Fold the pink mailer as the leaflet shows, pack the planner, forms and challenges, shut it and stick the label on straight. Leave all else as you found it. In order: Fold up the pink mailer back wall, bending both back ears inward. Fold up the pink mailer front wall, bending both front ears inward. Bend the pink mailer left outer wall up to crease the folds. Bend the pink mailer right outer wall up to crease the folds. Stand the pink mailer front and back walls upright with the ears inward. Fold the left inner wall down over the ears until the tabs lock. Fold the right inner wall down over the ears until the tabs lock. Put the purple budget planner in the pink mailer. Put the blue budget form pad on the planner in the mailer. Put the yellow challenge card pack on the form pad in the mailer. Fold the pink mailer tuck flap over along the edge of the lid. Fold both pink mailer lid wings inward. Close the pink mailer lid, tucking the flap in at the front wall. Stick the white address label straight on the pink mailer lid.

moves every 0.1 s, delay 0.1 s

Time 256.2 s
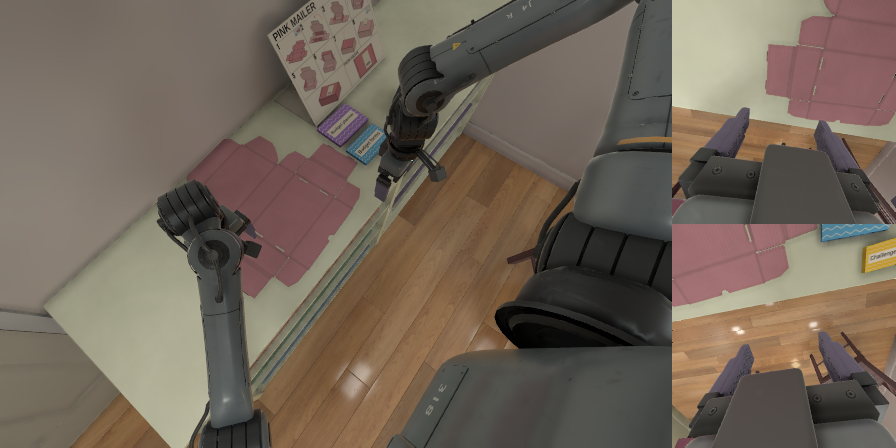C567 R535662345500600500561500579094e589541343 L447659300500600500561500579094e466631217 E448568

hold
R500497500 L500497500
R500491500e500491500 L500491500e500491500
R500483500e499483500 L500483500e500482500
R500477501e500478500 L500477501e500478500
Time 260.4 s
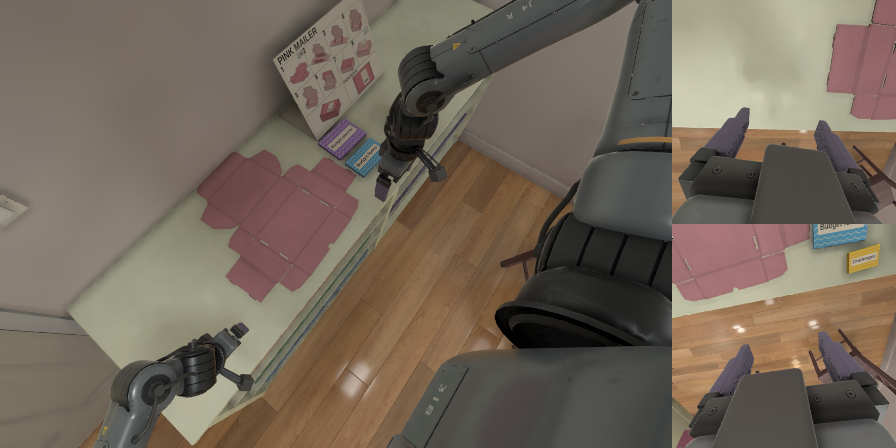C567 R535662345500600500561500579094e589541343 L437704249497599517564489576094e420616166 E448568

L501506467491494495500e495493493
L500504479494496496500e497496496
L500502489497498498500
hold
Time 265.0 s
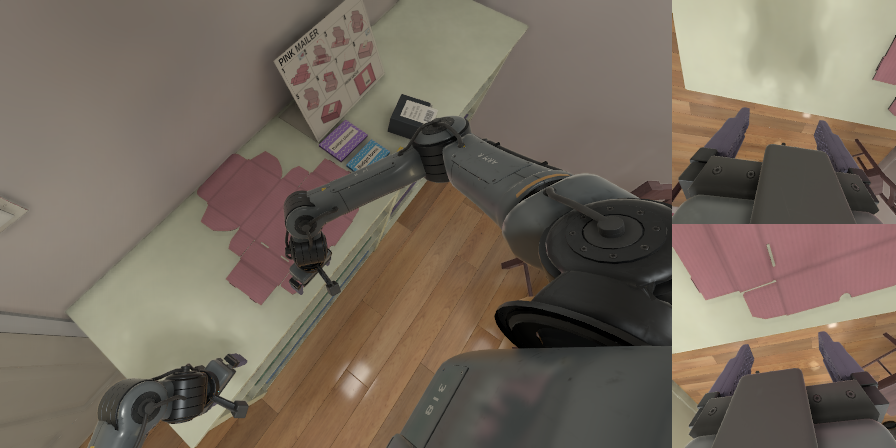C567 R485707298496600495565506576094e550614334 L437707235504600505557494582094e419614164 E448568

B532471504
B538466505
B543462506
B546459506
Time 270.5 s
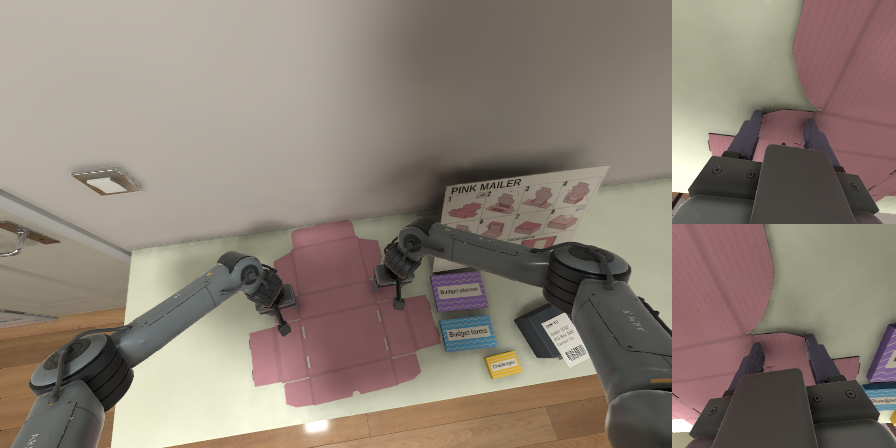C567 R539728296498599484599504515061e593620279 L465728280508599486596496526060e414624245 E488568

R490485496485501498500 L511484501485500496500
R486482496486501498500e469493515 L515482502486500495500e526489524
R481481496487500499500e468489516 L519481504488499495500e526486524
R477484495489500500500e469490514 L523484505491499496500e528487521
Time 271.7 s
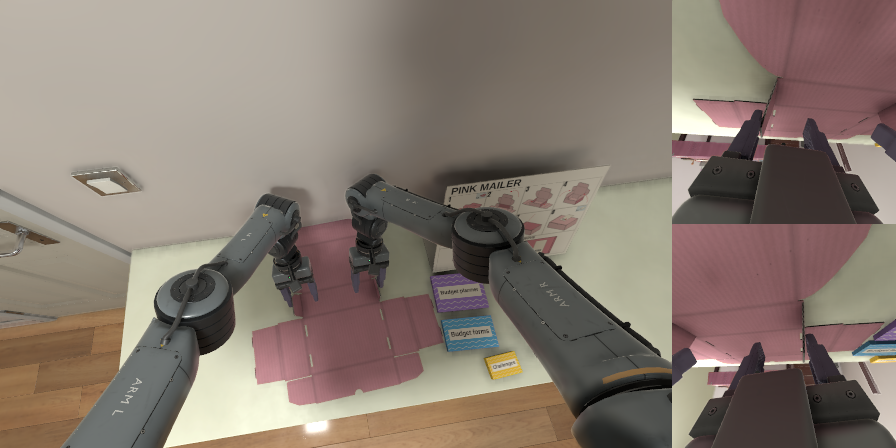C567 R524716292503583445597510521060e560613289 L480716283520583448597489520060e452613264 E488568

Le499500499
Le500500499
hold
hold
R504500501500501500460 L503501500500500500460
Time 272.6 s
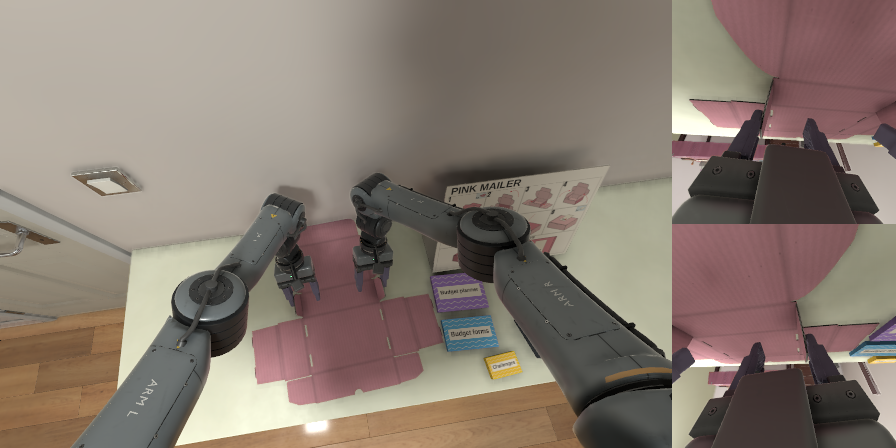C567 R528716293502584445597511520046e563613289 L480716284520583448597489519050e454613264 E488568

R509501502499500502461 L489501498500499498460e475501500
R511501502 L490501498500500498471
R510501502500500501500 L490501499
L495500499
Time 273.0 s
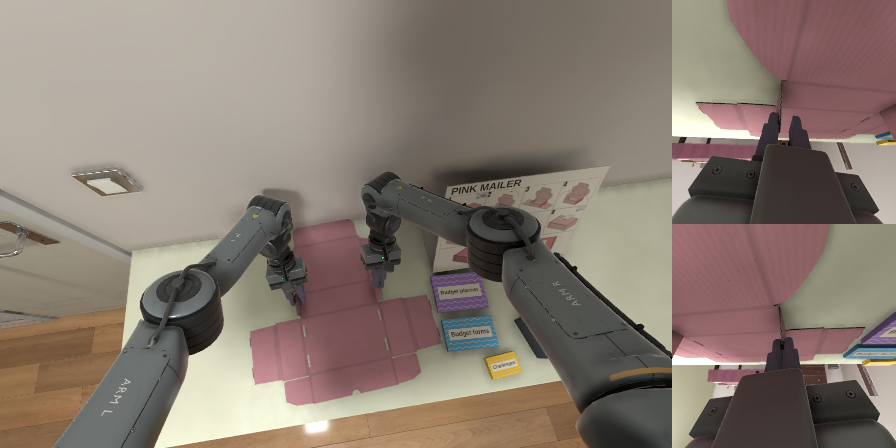C567 R532717294501583444597513520002e567613289 L475717283522583449597487520005e446613263 E488568

R501500500500500501500 L500500498501500499500
R500500498503500505500 L497501495504500497500
R501499497506499508500 L494500495509501495500e441511482
R501499496508499510500 L494498495511501494500e443513474
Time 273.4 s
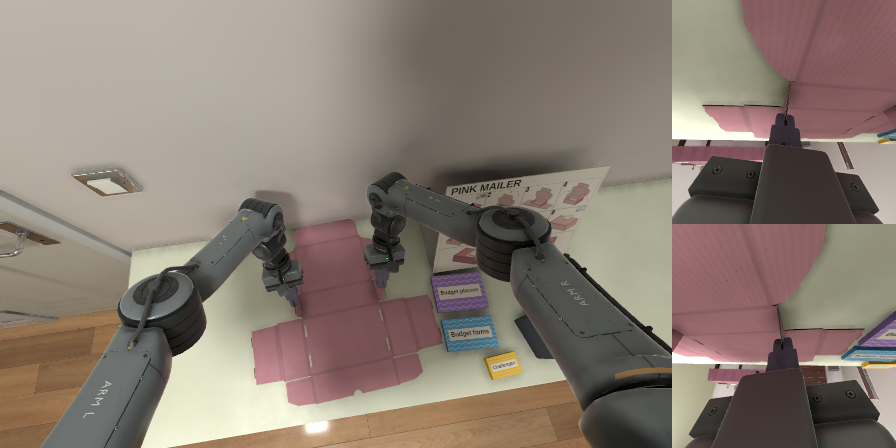C567 R533717294496584447596518521002e577613289 L474717281525585453597482519001e430616259 E488568

R501499495508499510500 L493498494511501494500e453512472
R501499495509499511500 L493498494513501493500e455510469
R501499493513497517500 L489499491518503490500e446508457
R501500490517495522500 L486499487524505487500e441507443
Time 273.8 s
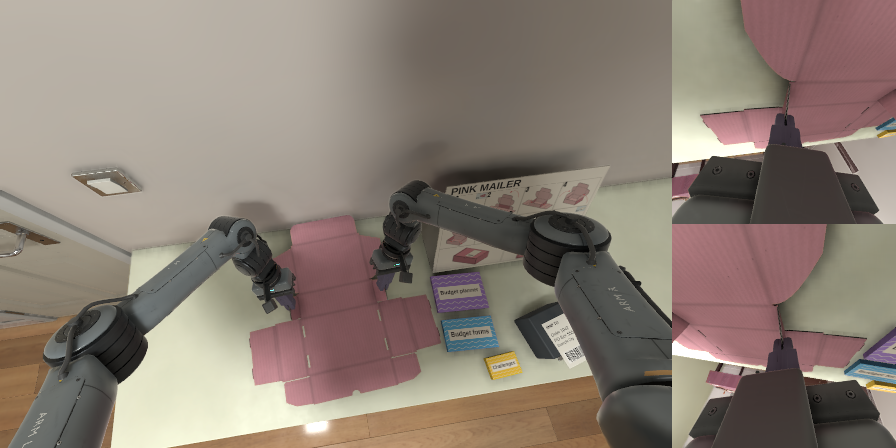C567 R533716292482589458591531526002e598612283 L471716279534589469594469513001e408620244 E488568

R501501488518493523500 L486500484526507486500
R500501489519492522500 L486501486526508487500
R500502491520491521500 L486502488527510489500
R499503492520489521500 L487503488527511490500
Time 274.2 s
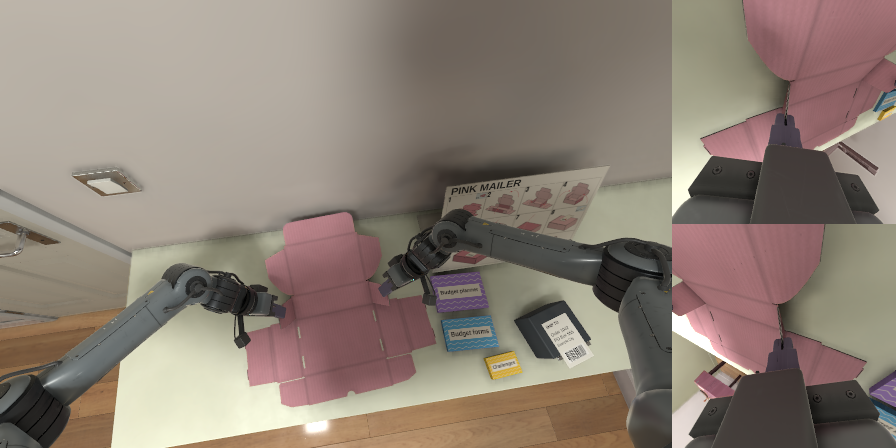C567 R534715288454586478572550547002e619610270 L464715274552586499585449486001e388619220 E488568

R499504492520487520500 L487504489526513490500
R498504494520486519500 L487504491526514491500
R497505495520485517500 L488505493526515493500
R496505496521484516500 L489505494525516494500
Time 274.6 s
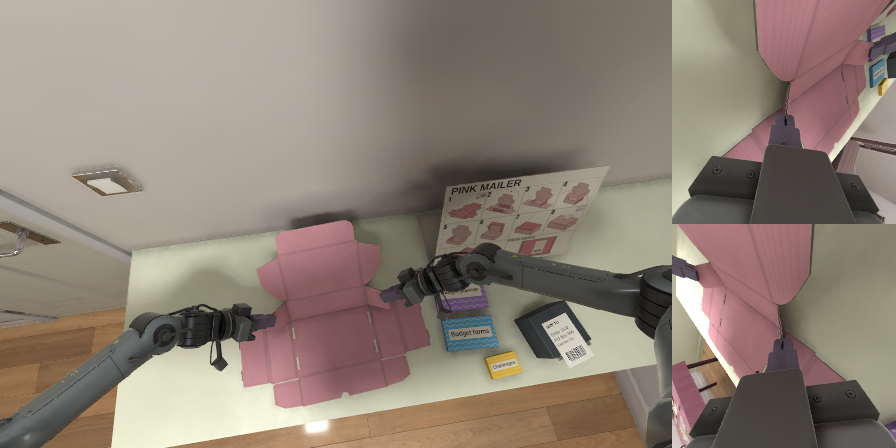C567 R534717285435575489547552571002e624611264 L459717270565574517572448454001e382617209 E488568

R496505497521483514500e497505499 L489505496525517496500
R496504498521482513500 L491504496524518497500
R498503499521481511500 L494504498524519499500
R500503500522480509500 L497503499524520501500
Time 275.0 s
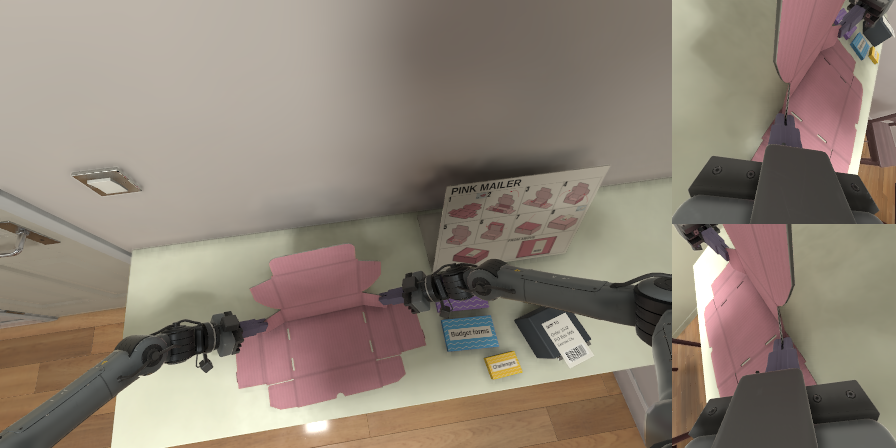C567 R533719284420560491511529595002e623613263 L454718267577559524549470418001e381617206 E488568

R501502501522480508500 L499503500524520503500
R500502501523481506500 L500502501523519504500
R499501500524482504500 L500501500524518507500
R499500498526484503500 L501501499525516508500
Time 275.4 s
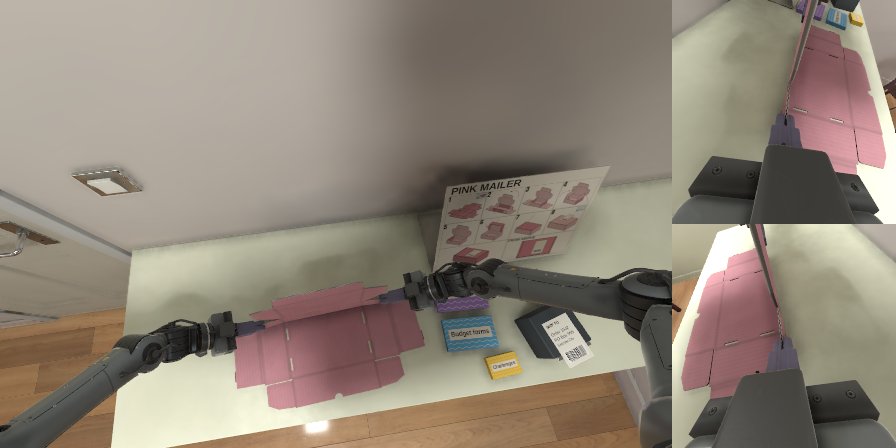C567 R533719284417554486480495598002e620613266 L453719267582554521522505403001e382616210 E488568

R499500497527485502500 L502501497525515510500e496493503
R500500496527486501500 L503501496525514511500
R499501495528490501500 L503501496527510512500
R500502493530493501500e508499493 L503502494528507511500
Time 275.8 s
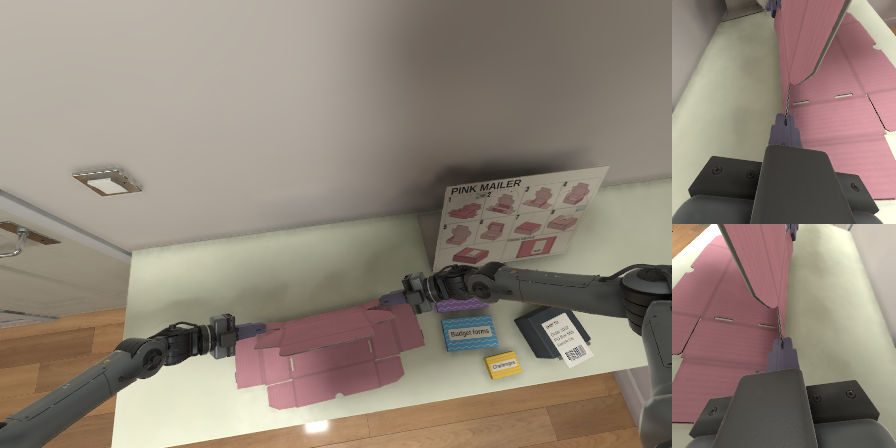C567 R533719283418557491461456581002e622612265 L453719266579556525497543410001e380614209 E488568

R501503490530494501500 L503503492528505511500
R500503492530495501500 L504503493528505512500
R500503492530496501500 L504503493528504512500
R500503492527496500500 L503503493525503511500
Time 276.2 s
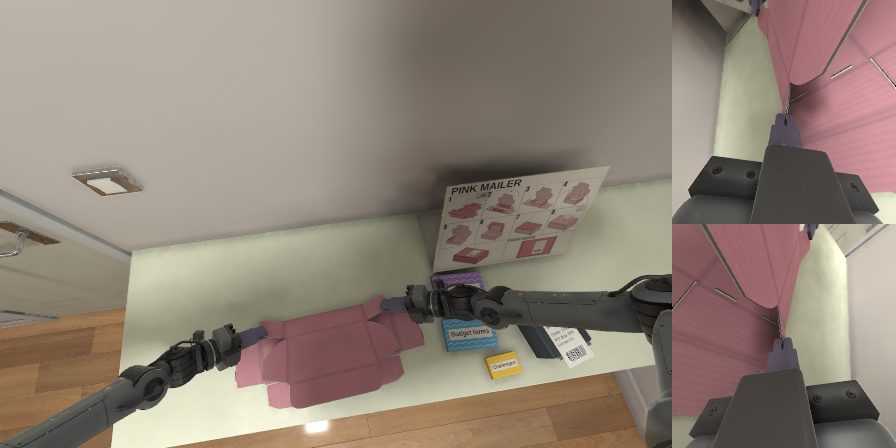C567 R533720280417555510456425549002e625613260 L454720263572555542479575437001e379615202 E488568

R500503495516498500500 L502503496515501507500
hold
R500505499505501499500
R500505499
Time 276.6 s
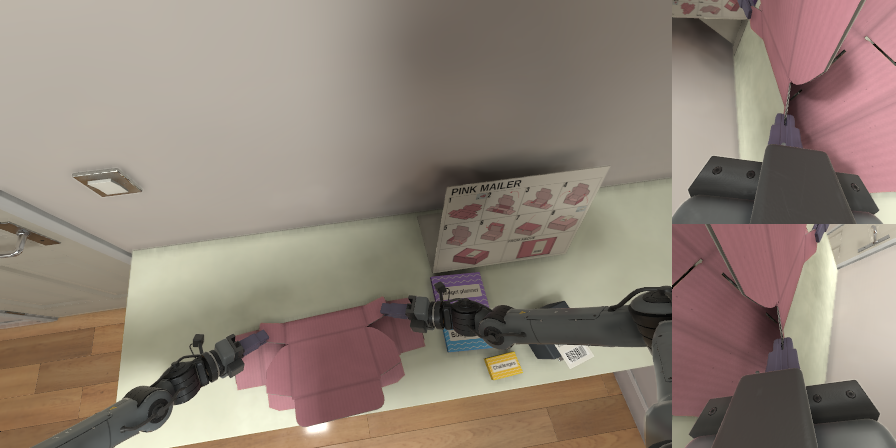C567 R533719278416552515456418535002e625614259 L455719261571552547473582449002e380616201 E488568

hold
hold
R500504502492503499500 L499504503493497498500
R500502505479504498500 L498502506481495493500
R499500509474505499500 L497500509476494491500
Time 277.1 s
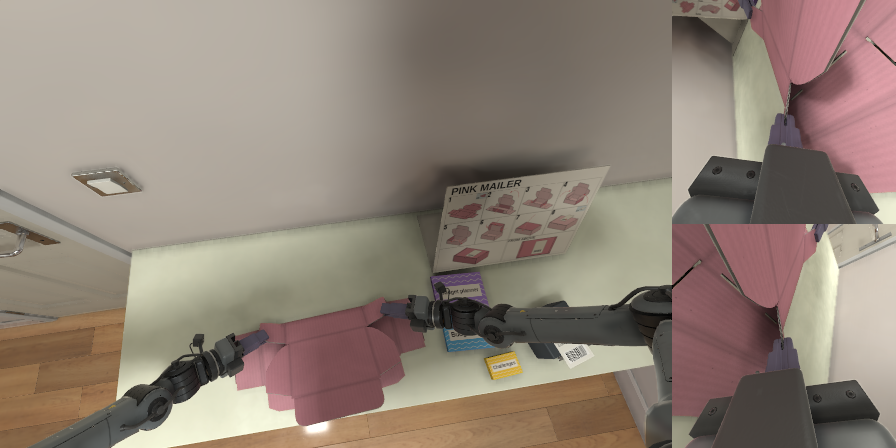C567 R534720279417554512456422545002e625613261 L455720262572554544478578441002e379615202 E488568

R499499508471505499500 L498498509473494490500e500495518
R499499506470505498500 L498499507472494490500
R499499506470506498500 L498499507472493490500
R499500503473512500500 L499500504475488489500
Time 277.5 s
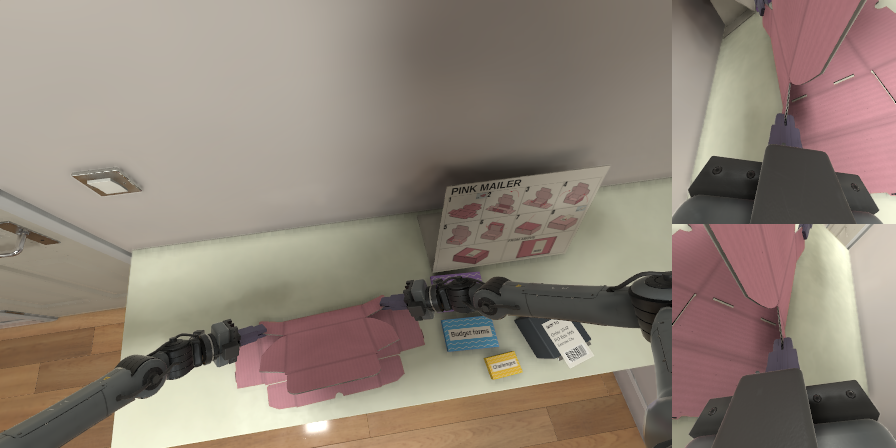C567 R533719282418557497459445573002e623612264 L454719265577557530492555417001e379614208 E488568

R500501500476517502500e500506494 L500501501479482489500
R500502496478520502500 L502502496481479490500
R499501497479522501500 L502501497482478492500
R498500497481523499500 L503500498482477493500
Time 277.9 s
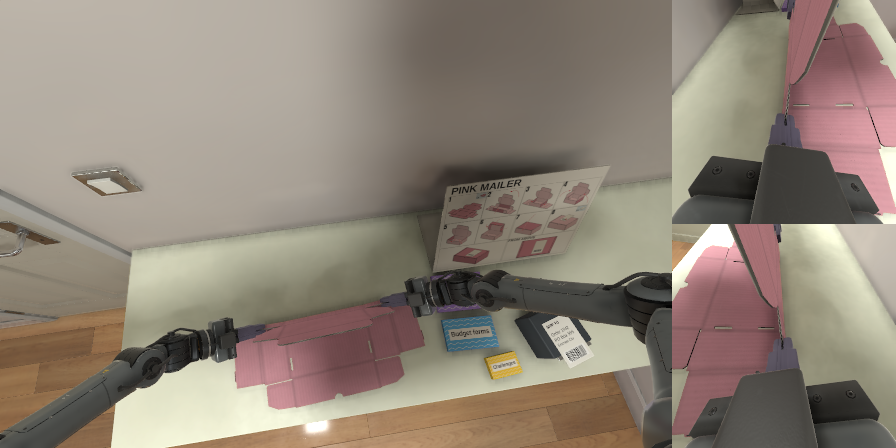C567 R534719282415553495480477595002e623614262 L453719265580553529520523405001e381616206 E488568

R497499495483524498500 L505500497483475495500
R497499493487527498500 L507500494487473497500
R495499490492529497500 L509500492491472499500
R494498489494529497500e505507477 L510499492493471501500
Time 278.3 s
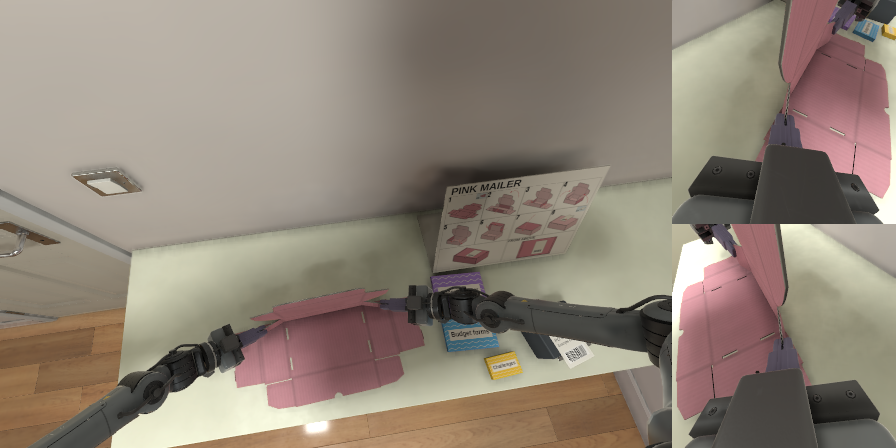C567 R533719280419556517523503597002e629616250 L455719263568555548560496420001e381618191 E488568

R493498490494528497500e500510480 L511498493493471502500
R491498492494528496500e496515480 L512499496493472502500
R490498493495528495500 L512499497493472502500e518518484
R489498493495528494500 L513498498493472503500e524522487
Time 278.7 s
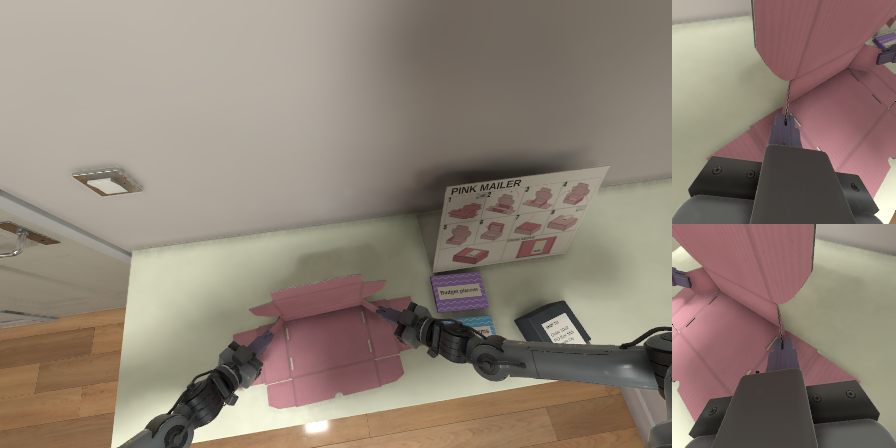C567 R530718276437563545563508577002e627622241 L459718261539563567589491456001e387624181 E488568

R488498495495528494500 L513498499492473504500
R488498496495527493500 L513498501492473505500
R488498497495527492500 L514498502492473505500
R487498499495528492500 L514498503492473506500
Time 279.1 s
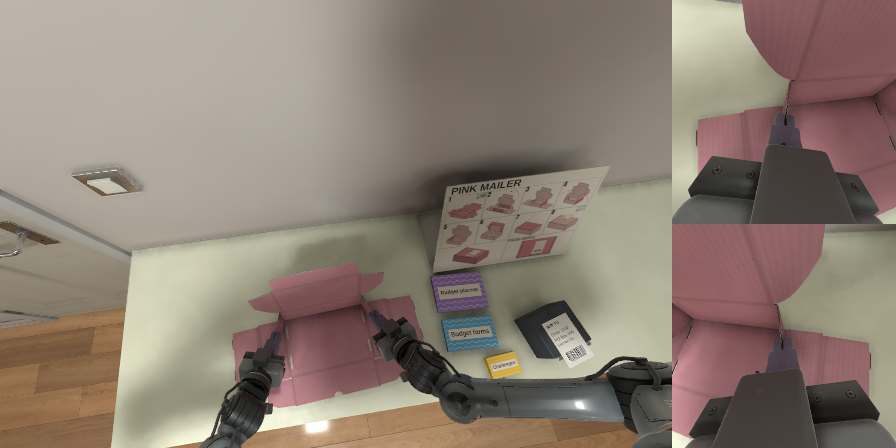C567 R525716274468572562591504542002e614636230 L464716261504572570600495499001e405637176 E488568

R488499500495526492500e445530484 L512499503492475506500
R493500499496515495500 L508500501494485503500
L502501500497495501500
hold
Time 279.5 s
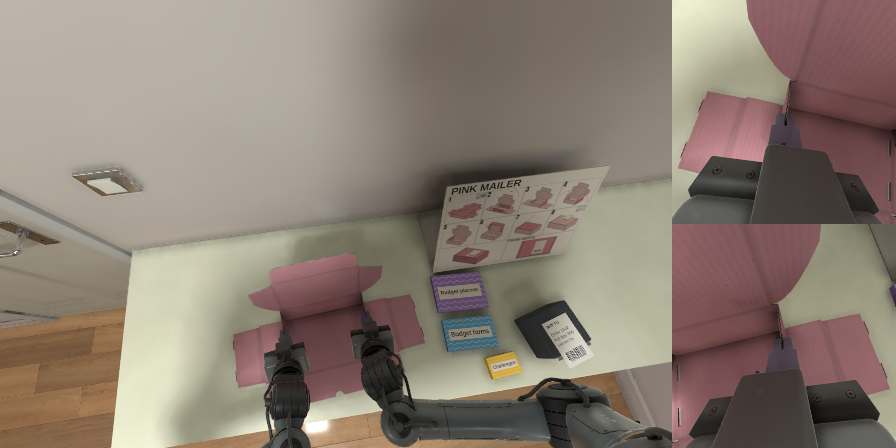C567 R521716273495577563599497513002e598645225 L468716262480577561596503529001e423645177 E488568

R501501499 L500501499
L500501499499500500500
hold
hold
R501501499499501500540 L500501499499500500540
